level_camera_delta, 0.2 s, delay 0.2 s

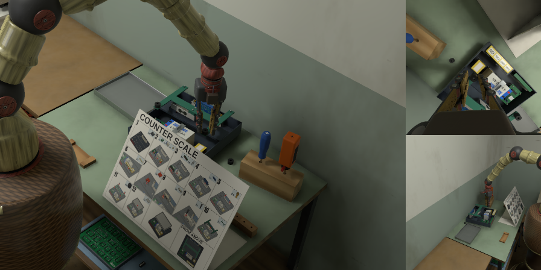R 105 1233 1445, -1 100 1, -99 -1 -15, 27. Base. Camera 1367, 5 66 75, 100 -8 0

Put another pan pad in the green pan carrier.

R546478489499475499505 B500500500
